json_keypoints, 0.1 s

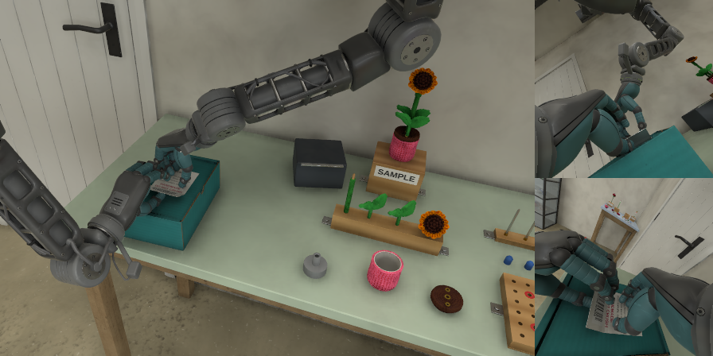R 209 97 874, 3 6 -100, 80 60 6, 30, tips 17 24 124, 21 69 125, 4 69 125, -13 70 122. L 166 127 890, 70 -58 -41, -32 26 -91, 24, tips 14 -24 125, 21 -64 126, 4 -63 125, -13 -64 122. Base. Camera -549 151 1452, 75 -26 -61, -29 -96 5
{"right": {"points": [205.8, 90.1, 993.6, 189.6, 81.9, 872.4, 229.3, 111.6, 875.2], "thumb": [16.5, 24.3, 124.2], "index": [21.4, 68.7, 125.3], "middle": [3.9, 69.1, 125.1], "ring": [-12.7, 69.7, 121.7]}, "left": {"points": [82.0, 196.8, 939.2, 159.5, 132.7, 870.3, 173.4, 121.4, 910.4], "thumb": [14.3, -24.3, 124.9], "index": [20.6, -63.5, 125.7], "middle": [4.1, -62.9, 125.0], "ring": [-12.8, -64.1, 121.8]}, "base": [0.0, 0.0, 0.000]}

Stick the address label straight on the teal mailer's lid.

{"right": {"points": [204.8, 88.2, 987.8, 189.3, 79.9, 866.5, 229.4, 109.7, 869.6], "thumb": [16.2, 24.0, 124.4], "index": [21.4, 68.8, 125.3], "middle": [3.9, 69.6, 125.8], "ring": [-12.7, 69.8, 121.7]}, "left": {"points": [71.7, 202.9, 941.3, 148.9, 138.7, 872.0, 163.0, 127.3, 912.6], "thumb": [15.3, -24.3, 124.9], "middle": [4.1, -63.7, 124.9], "ring": [-12.9, -64.1, 121.8]}, "base": [-0.1, -0.1, 0.000]}
